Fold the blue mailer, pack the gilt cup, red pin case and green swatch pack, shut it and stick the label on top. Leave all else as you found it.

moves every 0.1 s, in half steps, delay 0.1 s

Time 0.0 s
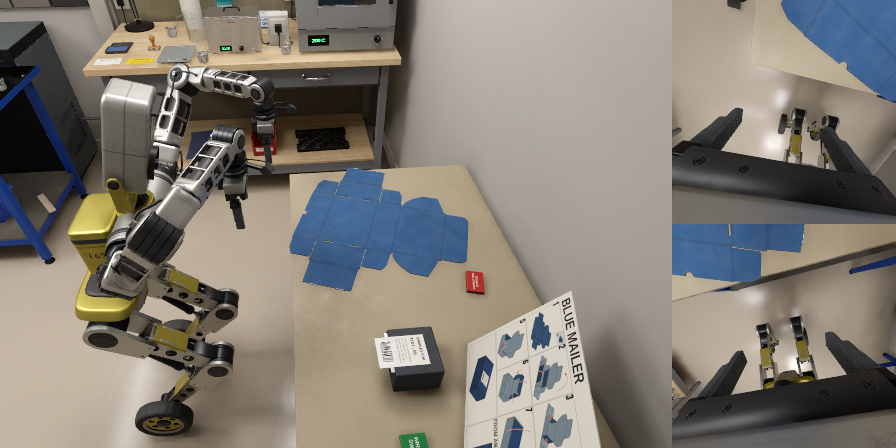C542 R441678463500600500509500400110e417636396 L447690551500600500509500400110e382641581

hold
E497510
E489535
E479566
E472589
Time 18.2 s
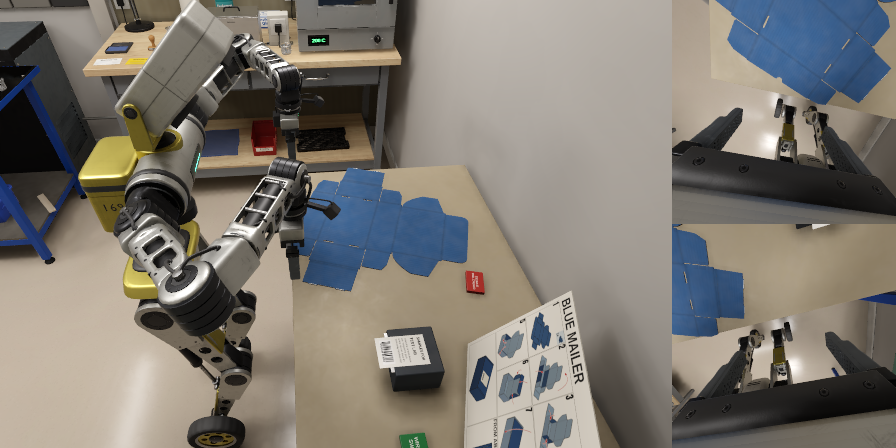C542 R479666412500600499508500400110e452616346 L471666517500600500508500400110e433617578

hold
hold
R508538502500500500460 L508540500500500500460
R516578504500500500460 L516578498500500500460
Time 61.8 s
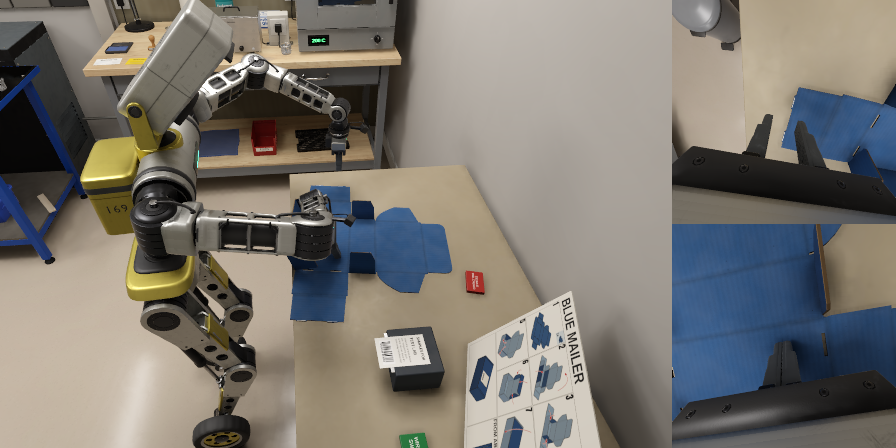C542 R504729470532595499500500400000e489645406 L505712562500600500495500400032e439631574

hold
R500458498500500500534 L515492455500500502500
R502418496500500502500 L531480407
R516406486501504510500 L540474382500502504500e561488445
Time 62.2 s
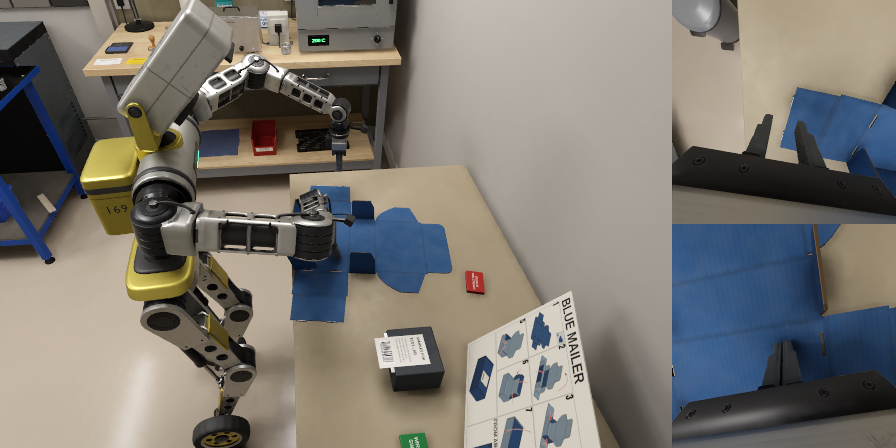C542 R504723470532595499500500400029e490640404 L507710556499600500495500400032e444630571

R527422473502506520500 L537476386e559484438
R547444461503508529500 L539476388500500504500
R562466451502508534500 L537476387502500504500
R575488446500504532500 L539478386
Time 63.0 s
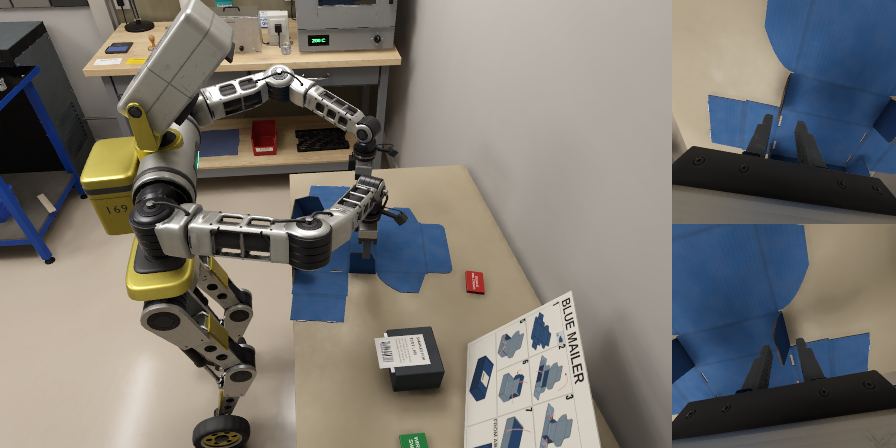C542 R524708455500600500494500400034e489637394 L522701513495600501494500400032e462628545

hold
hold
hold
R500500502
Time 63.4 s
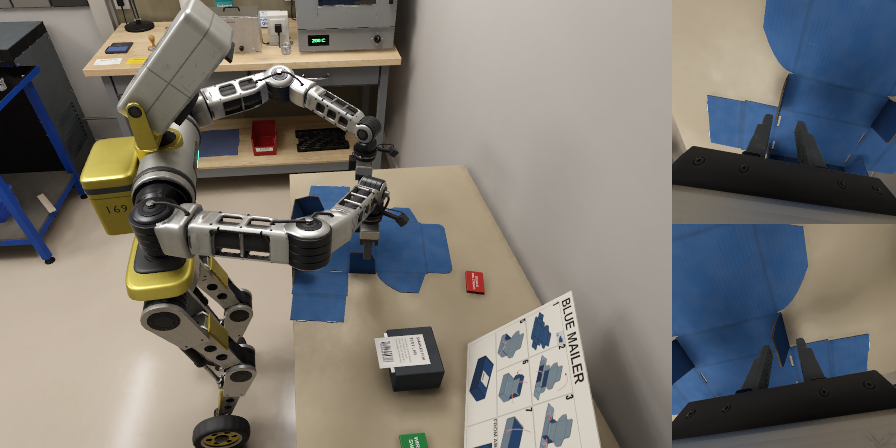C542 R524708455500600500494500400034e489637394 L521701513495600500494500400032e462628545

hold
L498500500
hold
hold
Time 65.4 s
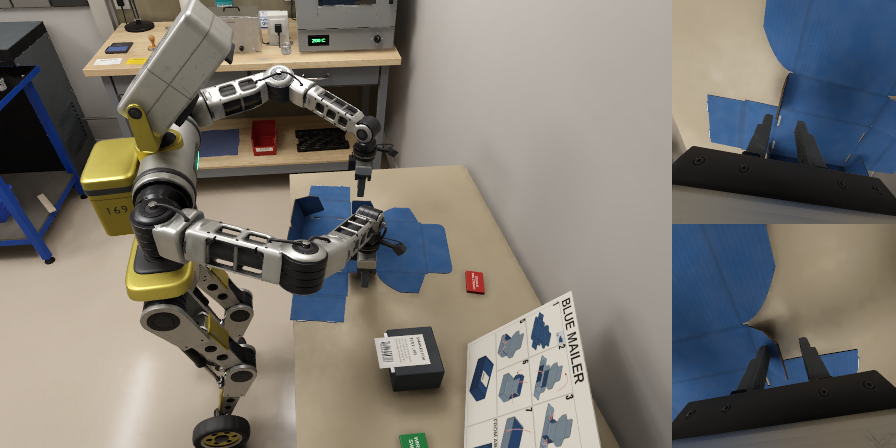C542 R522719444500600500494500400042e487642385 L521701513495600500494500400032e462628546

R505516561
R506538549
R509544531
R506532515
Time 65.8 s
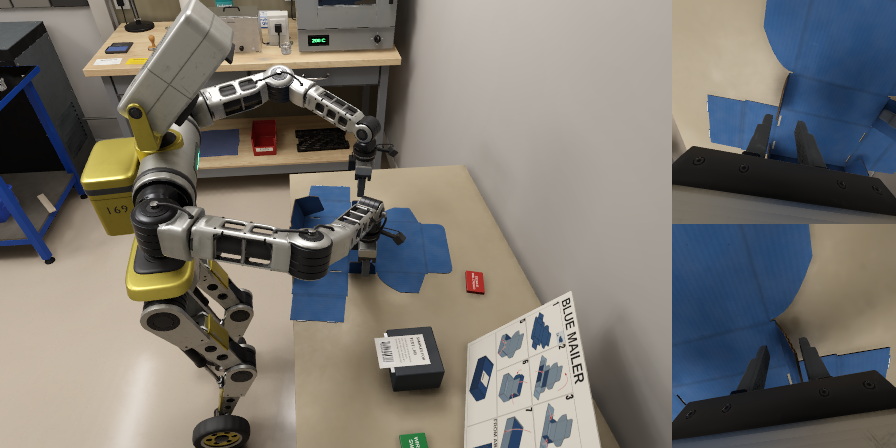C542 R524726455500600500493500400042e489647396 L521701513495600500494500400032e462628546

hold
hold
hold
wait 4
R498468504e504476500
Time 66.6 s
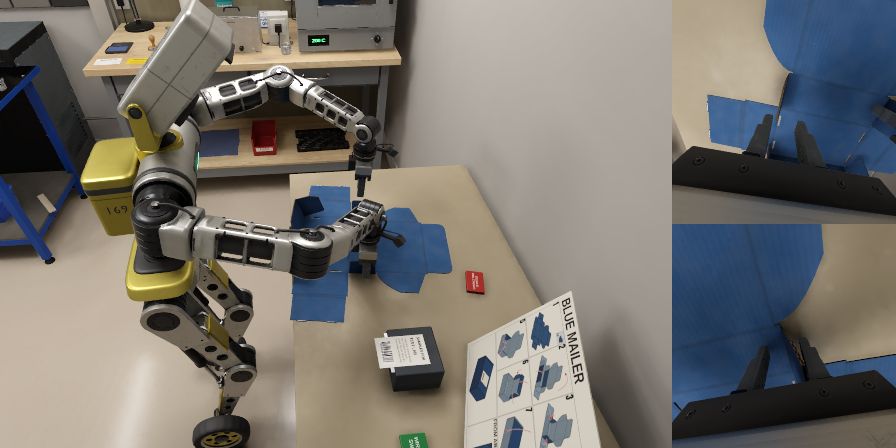C542 R524727455500600500494500400042e489648397 L521701513495600500494500400032e462628546

R495442509
R497444528
R499470542
R502496555 L500500500
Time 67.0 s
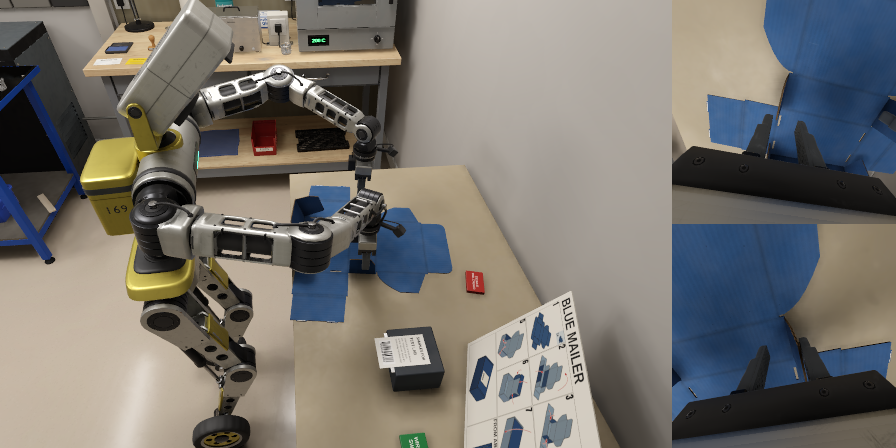C542 R523717459500600501494501400042e489642400 L521701513495600500494500400032e462628546

R502518553
R501534544
R502536534
R502528520
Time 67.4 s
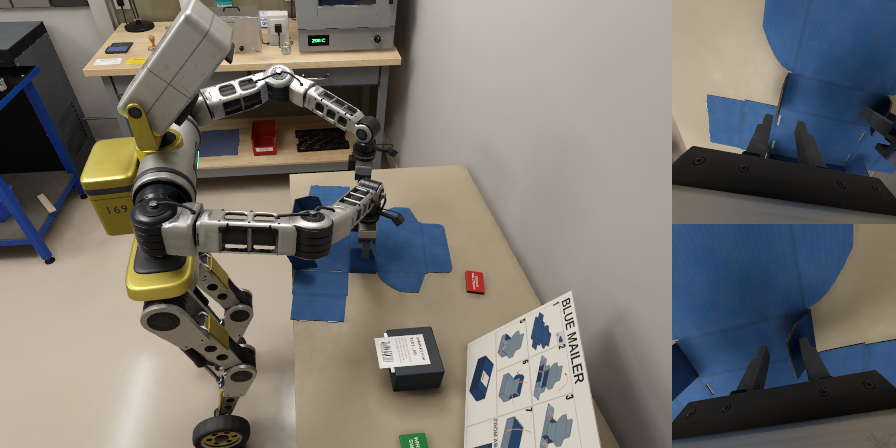C542 R524721469500600500494500400042e489647411 L521701513495600500494500400032e462628546

R501514508
hold
R500498496
R500480484
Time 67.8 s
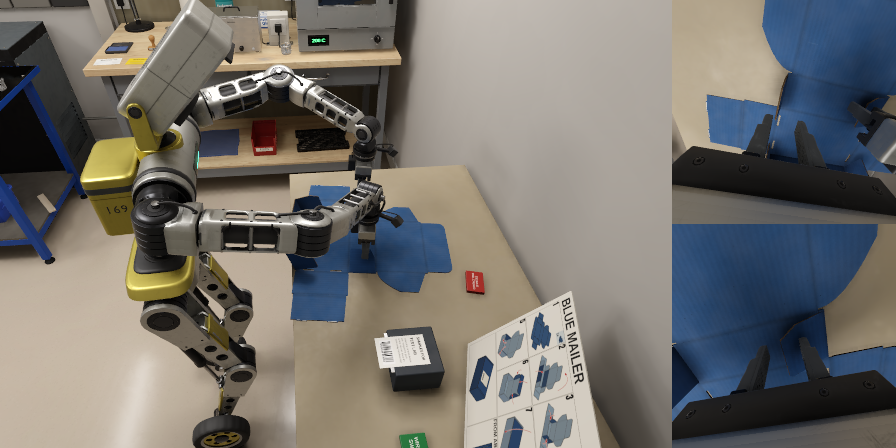C542 R524724471500600500494500400042e489648412 L521701513495600500494500400032e462628546

R500464468
R498472445e503472440
R496494431e501482436
R499530437
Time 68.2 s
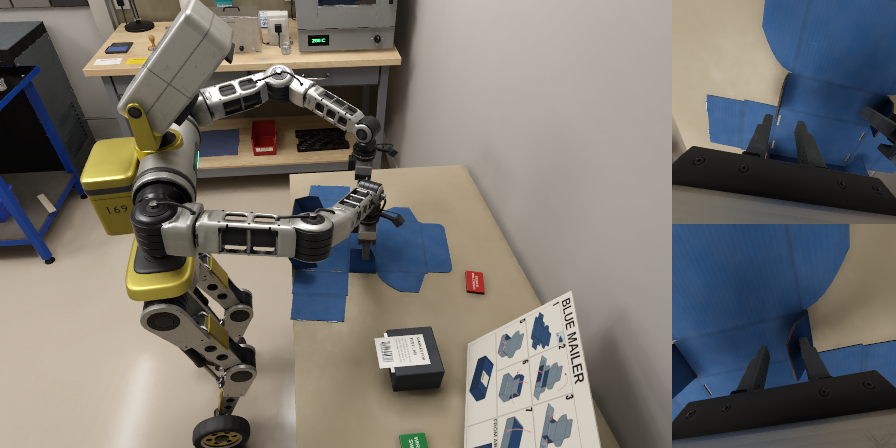C542 R524719463500600500494500400042e489643400 L521701513495600500494500400032e462628546

R503554454
R505542476
hold
R500500500
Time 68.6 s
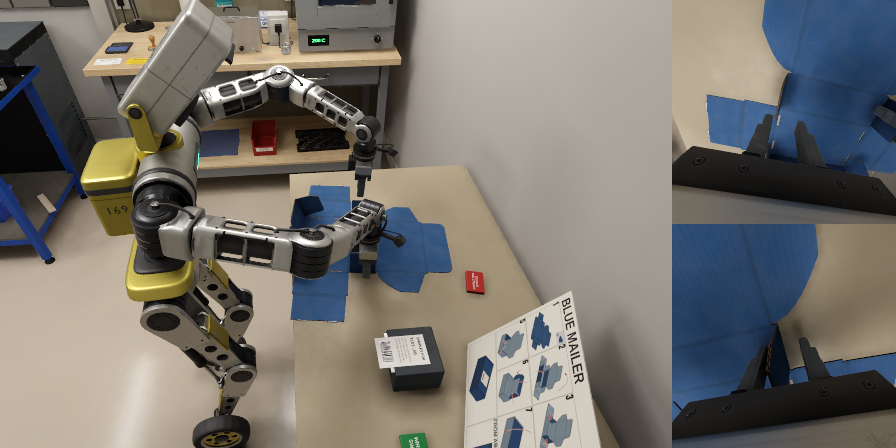C542 R524727454500600500494500400042e489647397 L521701513495600500494500400032e462628546

hold
hold
R497474490
R495452477500498500500
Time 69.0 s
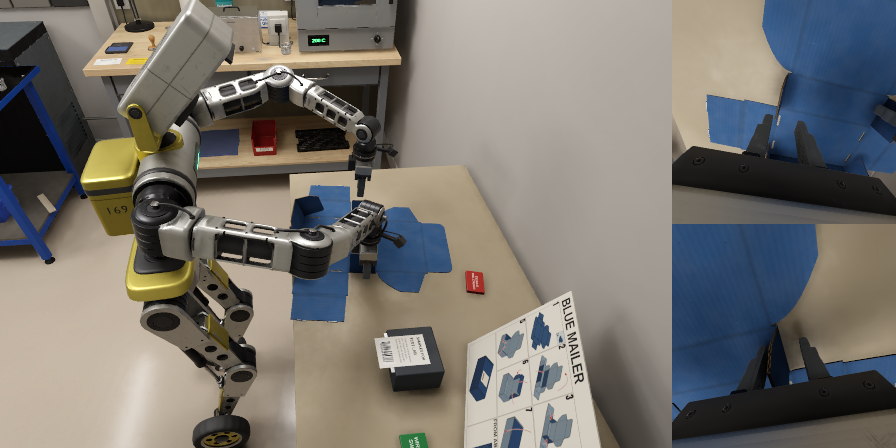C542 R524725454500600500494500400042e489646395 L521701513495600500494500400032e462628546

R494458465
R495484457
R500500466
R500506480
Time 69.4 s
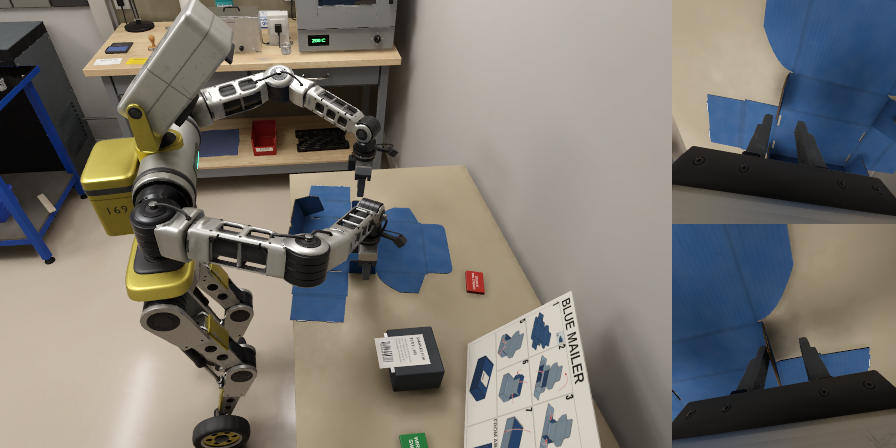C542 R523720446500600501495501400042e487643387 L521701513495600500494500400032e462628546

R499506492
R500506502e503496508
R501510524
R503518545
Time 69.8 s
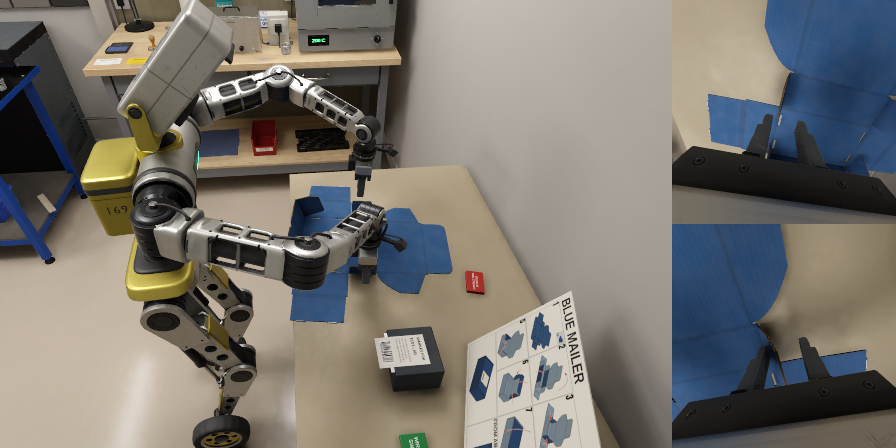C542 R523721447500600500494500400042e488643389 L521701513495600500494500400032e462628546

R505528547
R506530537
R504522521
hold
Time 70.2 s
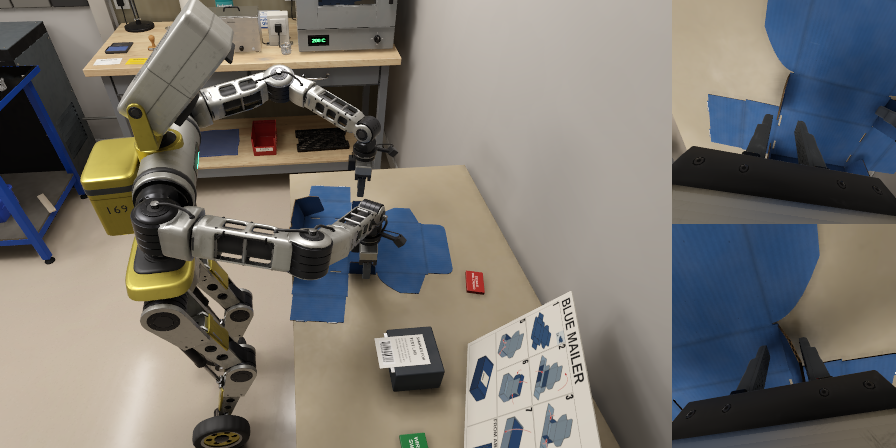C542 R524727455500600500494500400042e489647397 L521701513495600500494500400032e462628546

hold
hold
R500500496500502500460
R500498496498502498460 L500500500500500502503
R498494496497500488460 L500502500500500504500
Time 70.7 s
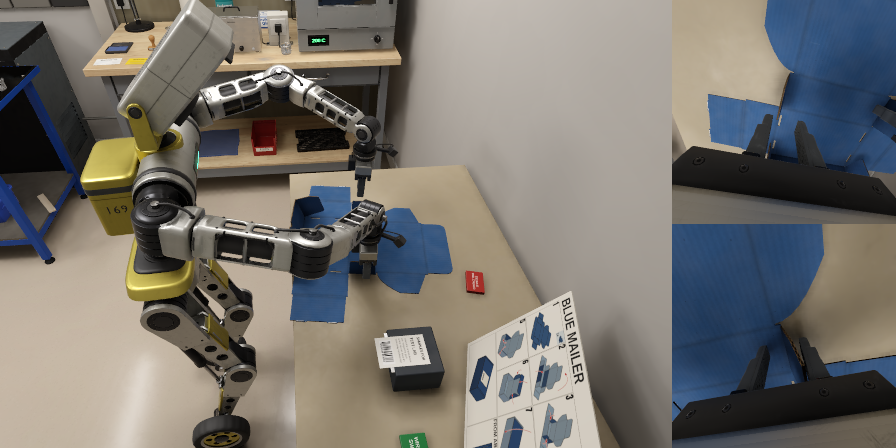C542 R524727454501600500493500400010e489647397 L521701513495600500494500400033e462628546

R496490498499500476500 L502504500499500506500
R494486499498500464500 L502506500499500506500
R492482501497500453500 L502506498501500506500
R486480500496500445500e501474494 L502506498501500506500
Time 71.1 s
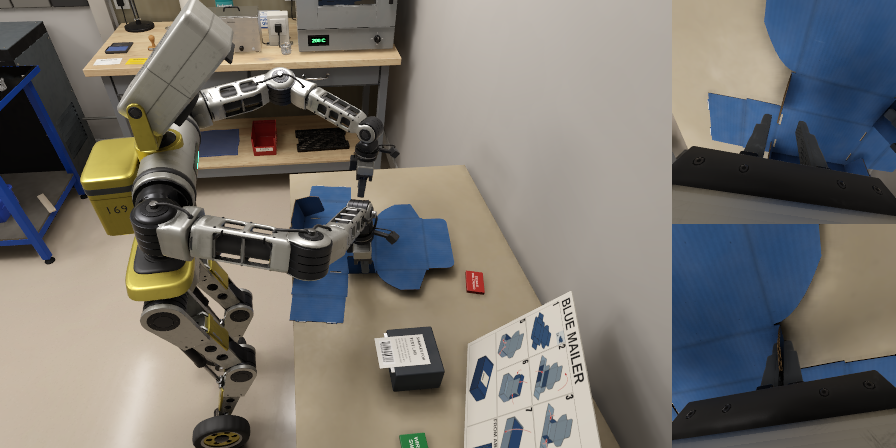C542 R523723454525597498493500400002e488642392 L521702513490600500494500400035e463630543

R484480500497500441500e502482504 L502504500501500506500
R482482502495498439500 L502504500501500506500
R482484502497498441500 L502506500499500506500
R484488502498500451500 L502506500499500506500
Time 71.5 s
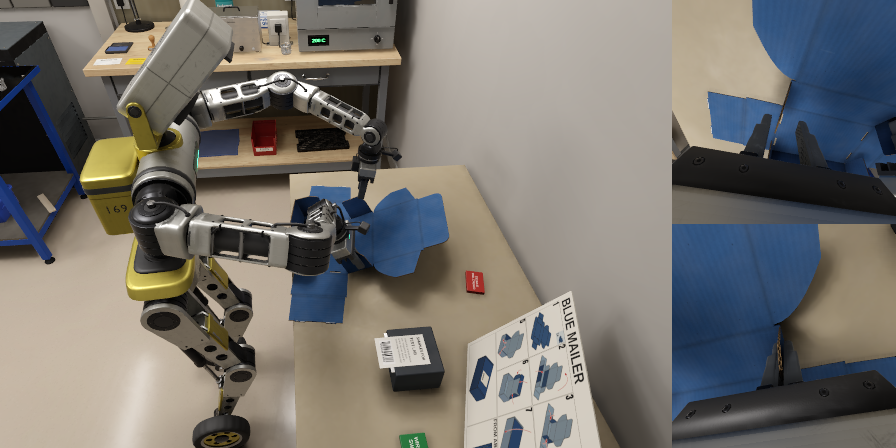C542 R520720454559581496494500400003e489641394 L522703513486599501494500400035e465632540

R486492502498500464500 L502506500501500506500
R492496501499500478500
L502500500500500502500
L500500500
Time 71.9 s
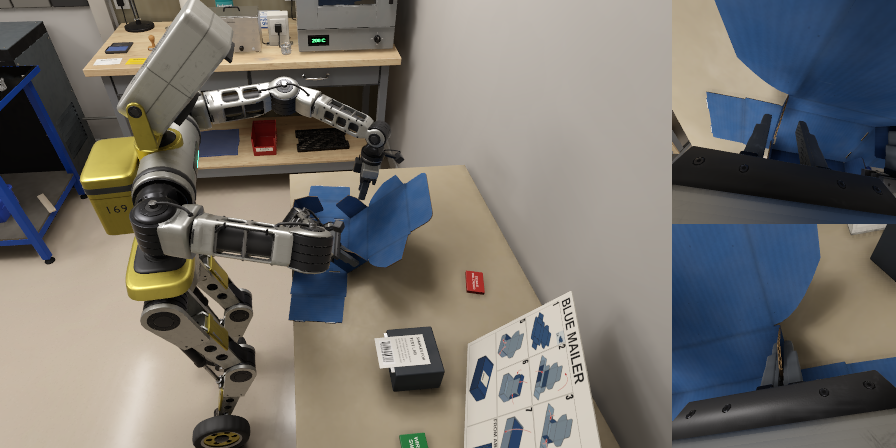C542 R517718455575566496494501400002e489644397 L522704513483598501494500400035e466633537

hold
L500506500
L494530499
L486558498
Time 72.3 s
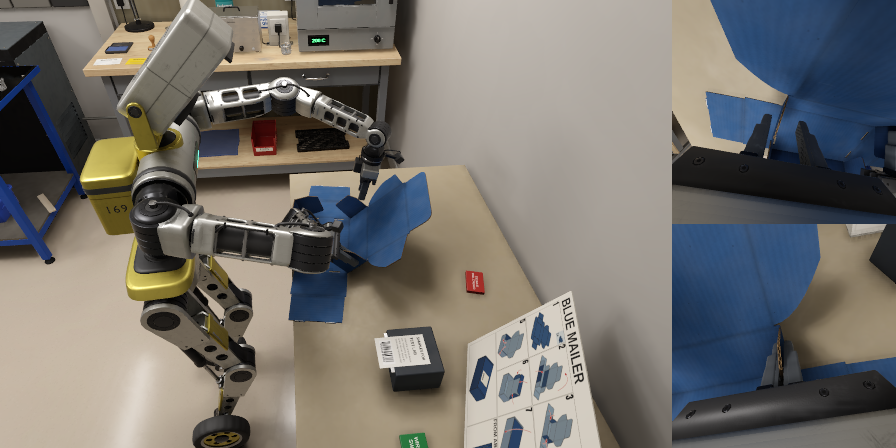C542 R517718455575566496494501400002e489644397 L522706513482598501494500400035e466634537

L484570500500502500500
L488566501500502500465
L492540499
L498514500
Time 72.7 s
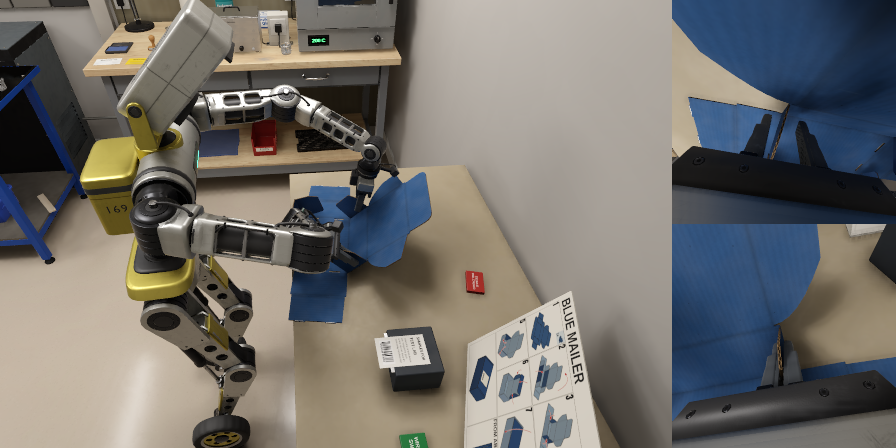C542 R517718455575566496494500400002e489644397 L519719513482598501493500400012e465641538

hold
R502502500498500498526
hold
hold
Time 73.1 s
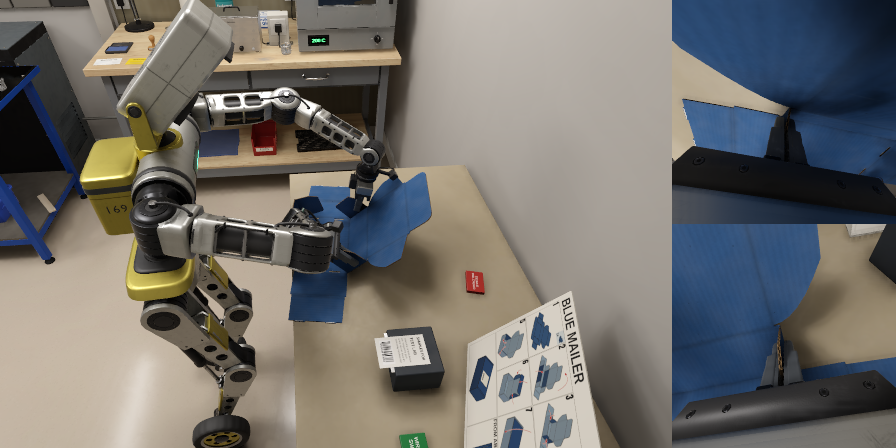C542 R517718454575566495494500400028e489644397 L519719513482598501493500400002e466641538

hold
R498490500e502488502
R492450501e503464494 Le500490500
R480410502502500502517e502444484 L500500500500500496500
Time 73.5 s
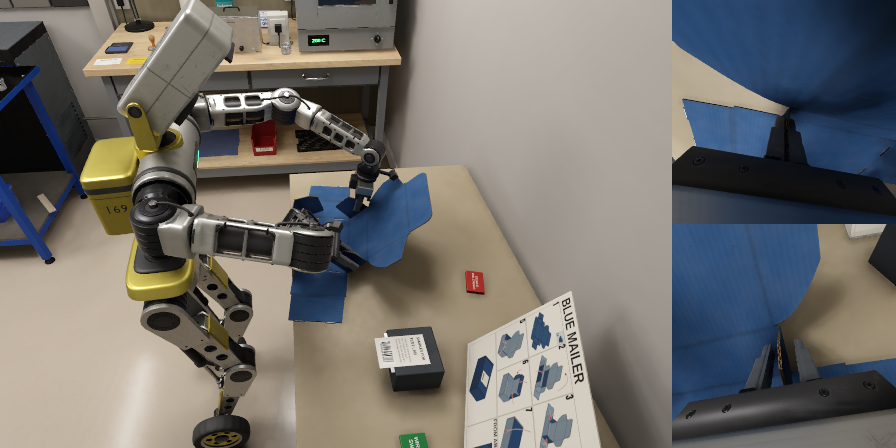C542 R517716454575566495494500400028e489641397 L519719513481598501493500400002e466641537

R447418502502500516500 L498500500501500490500
R415450500501502530500 L494500501500500482500
R407480501500502536500 L490498503498500468500
R411504504502500536500 L483496504497500455500
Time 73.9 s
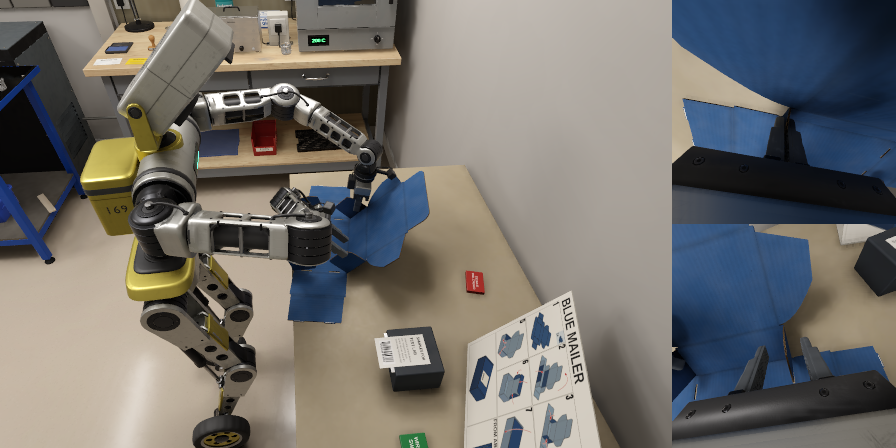C542 R502701455563578496493500400045e489634393 L518718513494600501493501400002e463636545

R419542505503500547500e501516492 L479498504496500447500
R427576504504500557500e497532488 L477500503496500445500e451472573
R455588503503500543500e497546492 L476502501496500445500e455496563
R484584502e498550502 L476504499496500447500e457516556
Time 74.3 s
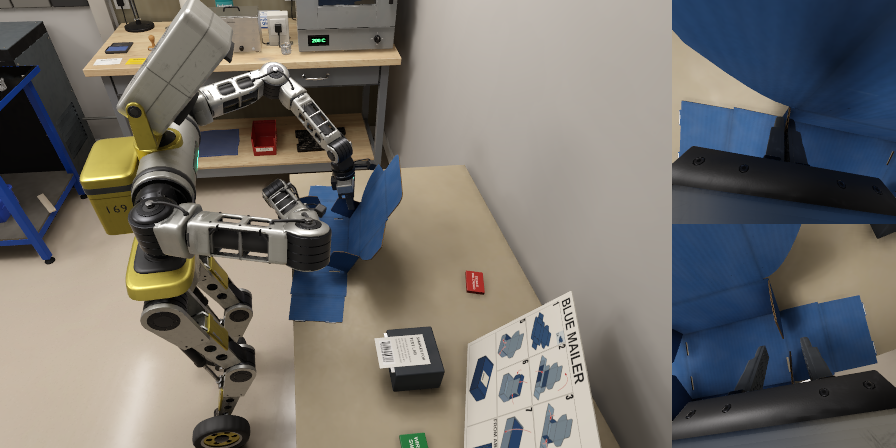C542 R487715456534594498493500400045e488640391 L513718514534594499494501400002e453630561

R498570502e497544508 L480506500497502457500
R500558500500500500496e497536510 L486508500498502468500
R514540498e498518502 L492506499498500480500
R530524497500500500486
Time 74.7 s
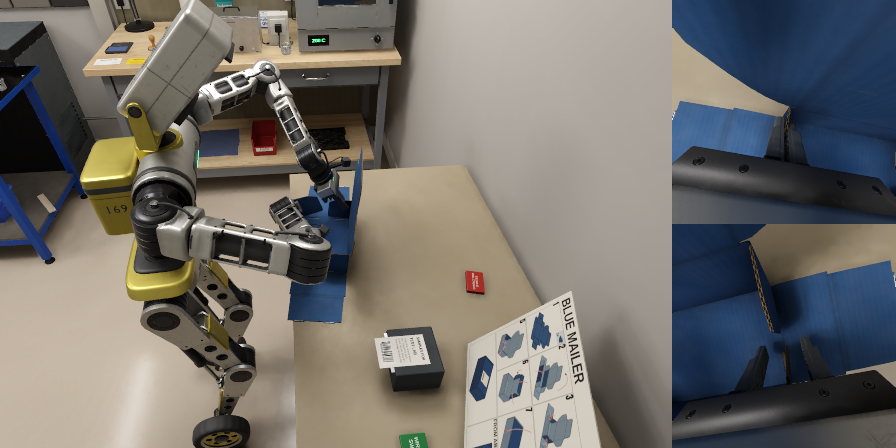C542 R488727456533594498494500400041e488648393 L510718514556582496493500400002e446635568

R539514496
R538514498500500500470
R526510499
R514506500
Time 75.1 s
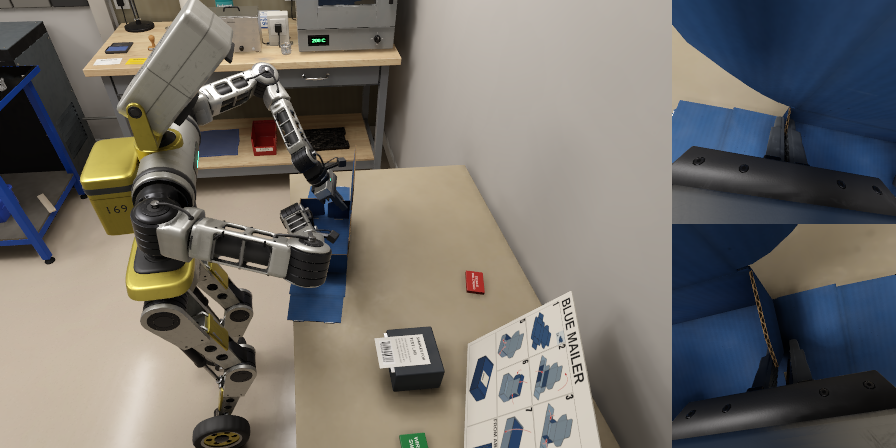C542 R494729456532595498494500400002e488648392 L510718514557582496493500400002e446635568

R508510499
R506516499 L502504500500500500516
R506518499
hold
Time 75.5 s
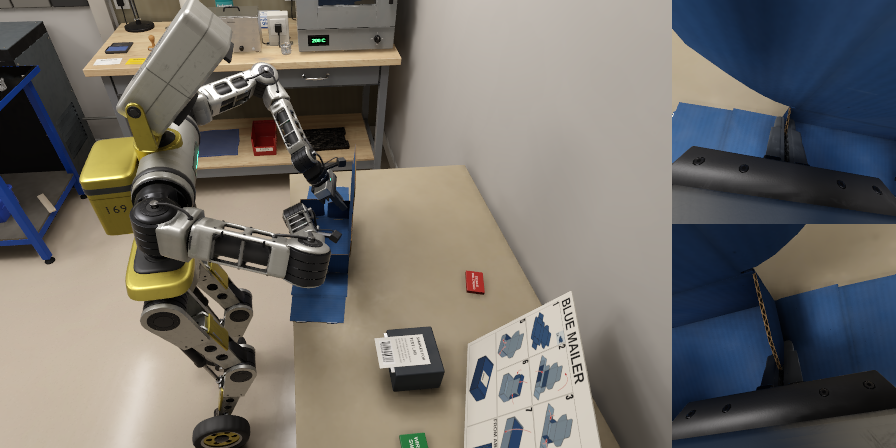C542 R495729456532595498494500400003e488648392 L509718514557582496493500400017e446636568

hold
L502500502
L492484503
L479464504
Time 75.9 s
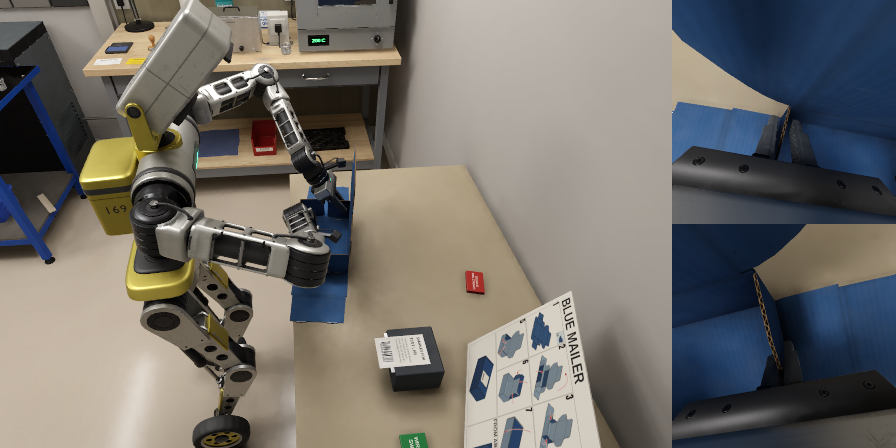C542 R495729456532595498494500400003e488648392 L509717514557582496493500400018e446635569

L468450502
L463446508500500504482
L469456543502500520500
L477470582503500541500e453458527
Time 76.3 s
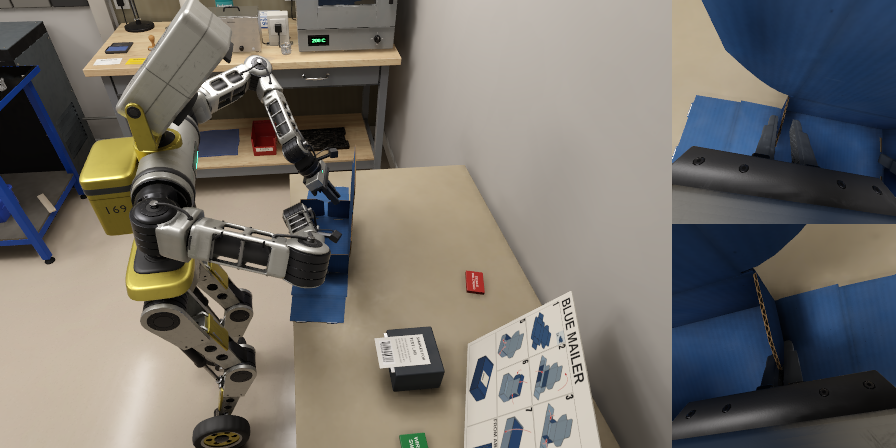C542 R495729456532595498494500400003e488648392 L501707518552585497493500400000e438628574

L482486601504500549500e457470523
L486500601502500549500
L491524596501500540500
L498544590501500530500e491532511
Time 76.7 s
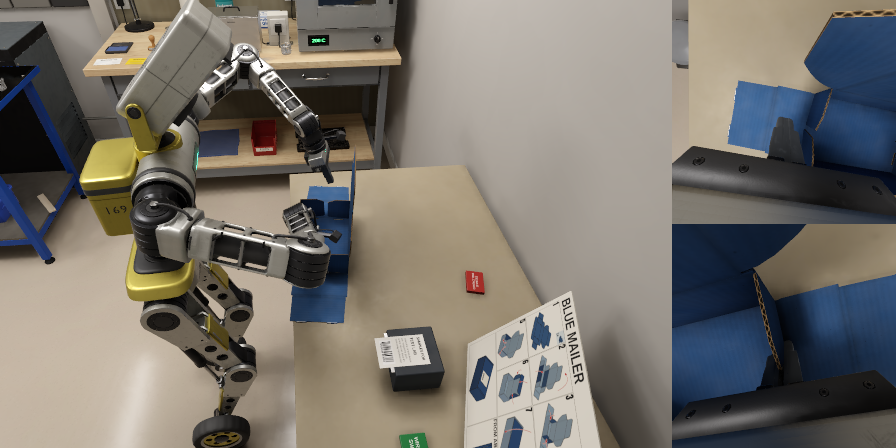C542 R495729456532595498494500400003e488648392 L498705536525597498493500400000e432625578

L502562589501500524500
L504572587502500520500
L505574583504500521500
L503570579504500521500
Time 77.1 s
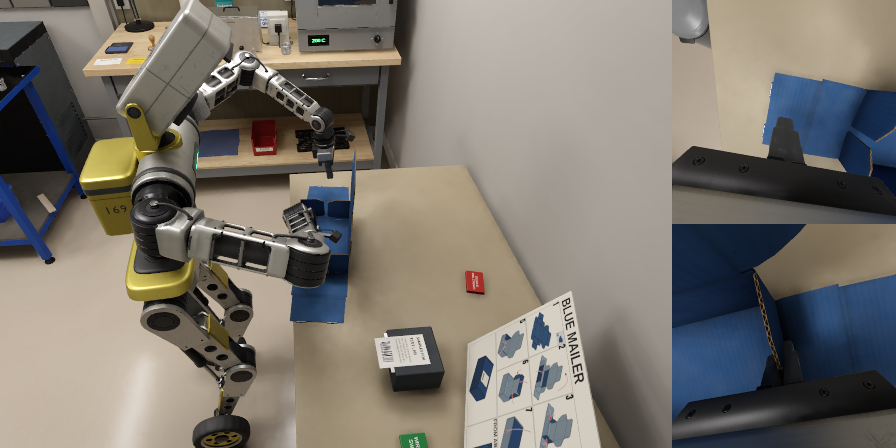C542 R495729456532595498494500400003e488648392 L497718555508600499493499400000e434633578

L502546553
L504520521500500504500
L504502502500500500500
hold
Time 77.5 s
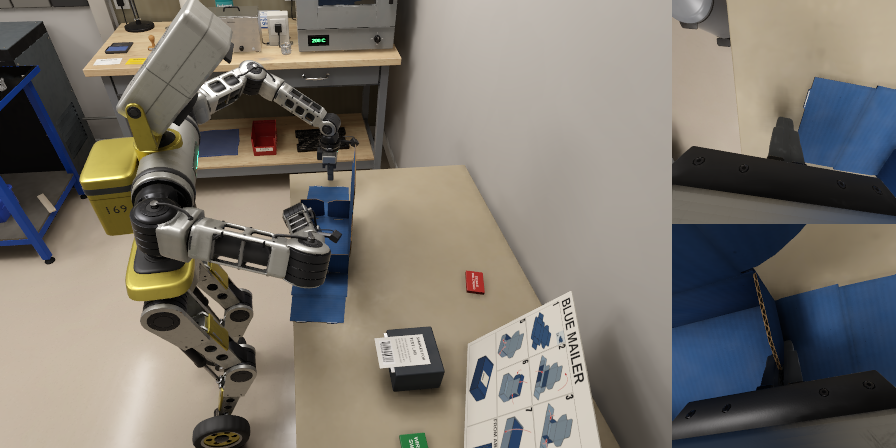C542 R495729456532595498494500400003e488648392 L498726564500600499493499400000e436637577

hold
hold
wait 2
L504504500
hold
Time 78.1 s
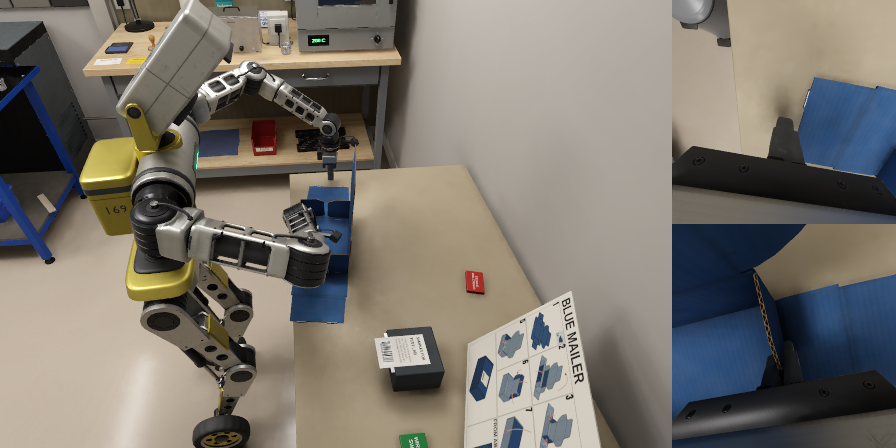C542 R495729456532595498494500400003e488648392 L498726564500600500493500400000e436637577

hold
hold
L497518494
L492530485500498500500
L493526475
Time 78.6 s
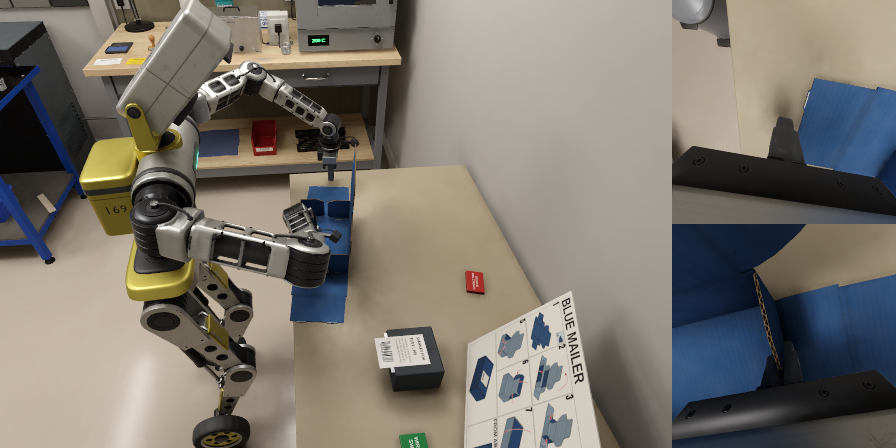C542 R495729456532595498494500400003e488648392 L497728563500600500494500400000e436638577

L497508470498498502500
L501494478490500501500
L502482486480500502500e489492507
L502470482470500503500e485498510
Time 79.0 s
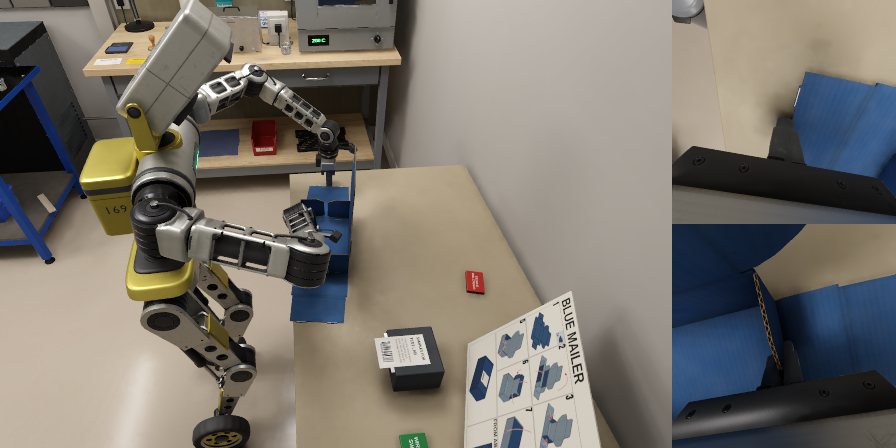C542 R495729456532595498494500400003e488648392 L496729559500600494495494400000e435638577

L501460476464500502500e478502514
L502456466459502503500e483506510
L501458456459502503500
L502466446460500501500
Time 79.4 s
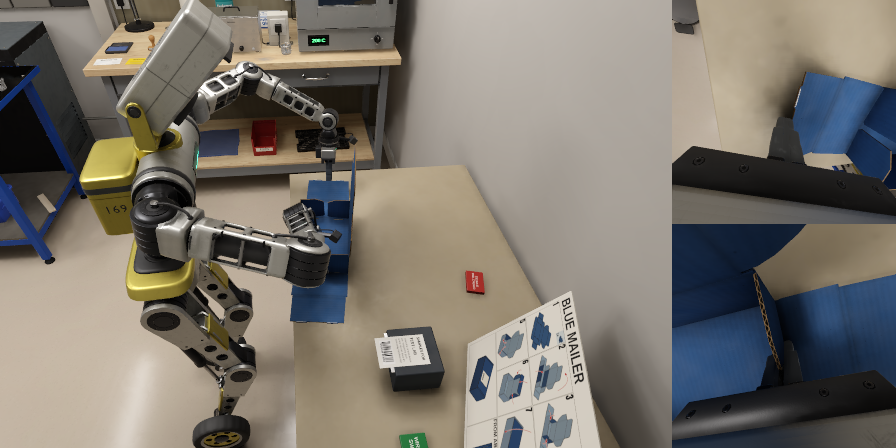C542 R495729456532595498494500400003e488648392 L496719555498595469495469405000e431639579

L503478440462500502500
L505496438466502502500
L507516442471502503500
L508530463484500502500
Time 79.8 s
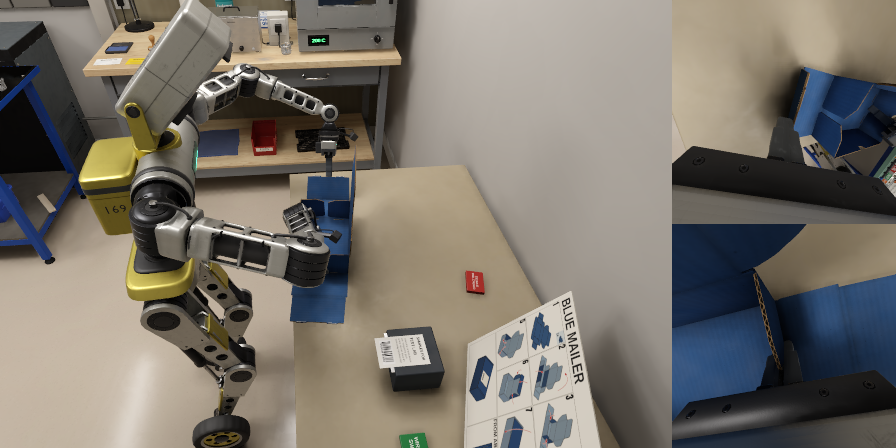C542 R495729456532595498494500400003e488648392 L497717544497585447495447415000e432643579

L508546479498500500500
L510554485512500499500e524510485
L509554491522500499500
L507538491524500499500
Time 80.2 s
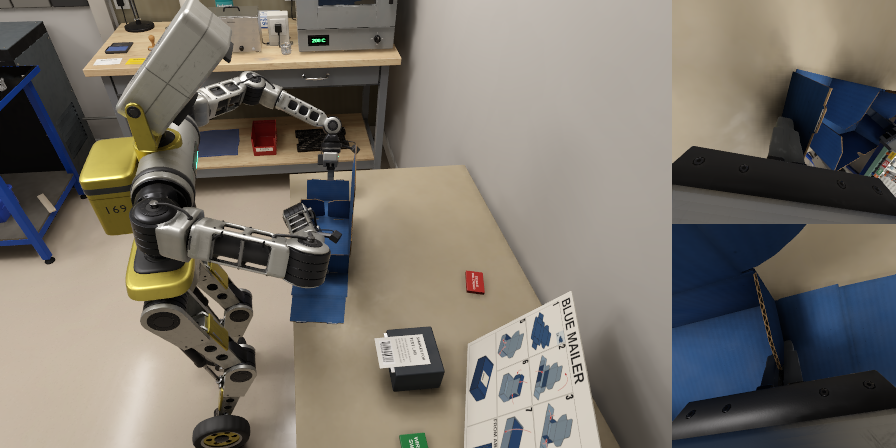C542 R495729456532595498494500400003e488648392 L498726541497588453495452412000e436645576

L505524493520500500500
L505502494512500499500
L503484494504500498510
L502476496502500500508
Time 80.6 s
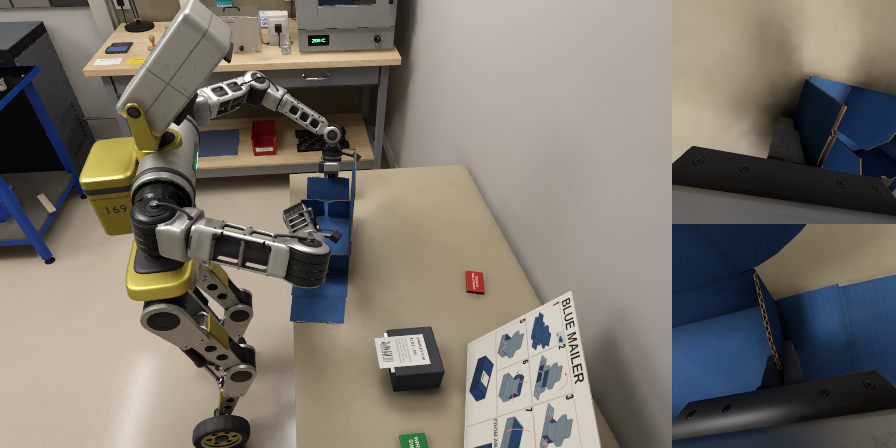C542 R495729456532595498494500400003e488648392 L498728539498592461495461408000e437644575

L500472496504500500522
L501472492506500501500
L501470488506500501522
L501468490508500501500
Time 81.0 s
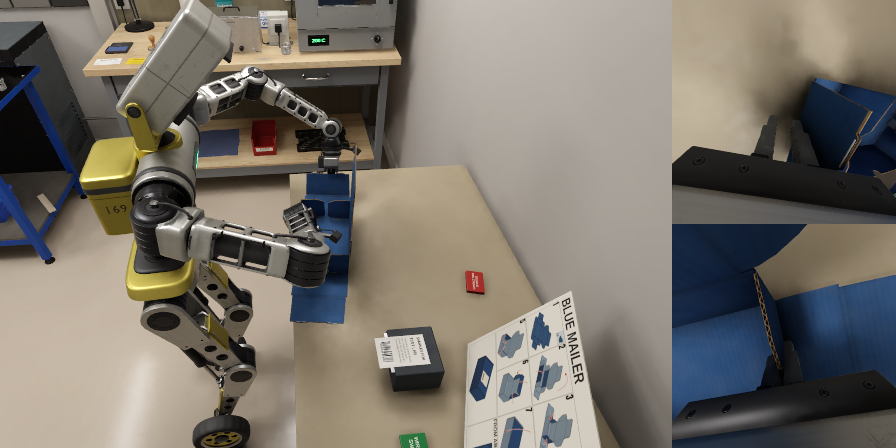C542 R495729456532595498494500400003e488648392 L498722541499594465496465406032e436639577

L500466480508502499514e502470500
L501464476505502494500e496468502
L501466470501500490500e489478507
L500466462497500488500e483484510
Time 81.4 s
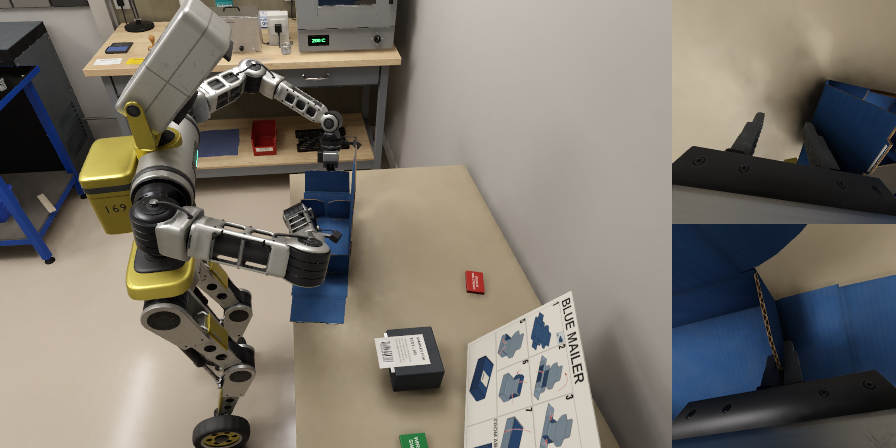C542 R495729456532595498494500400003e488648391 L498714536501595469494469405054e435634577

L502468450496500485500e491486505
L501480442493500487500e494490503
L501490438493500487500e502494498
L501498436495500487500
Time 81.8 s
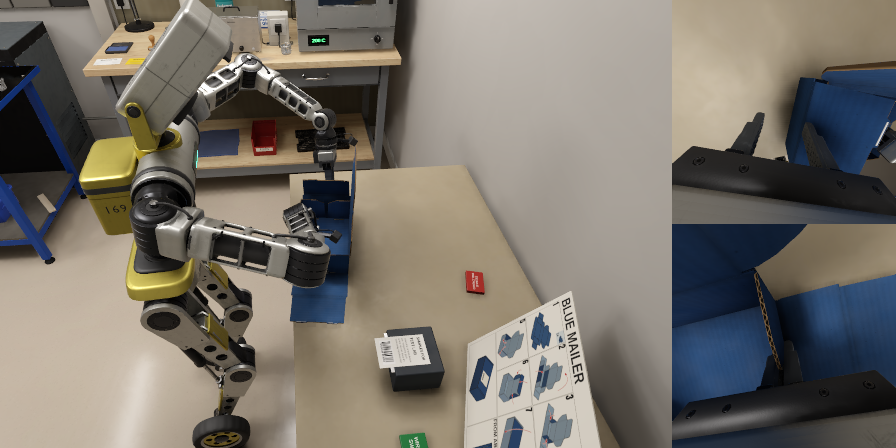C542 R495729456532595498494500400003e488648392 L498708525511593466491467406054e434632578

L501502436498502486504
L503512442502500486500
L501524454505498489500
L503536472513496489500
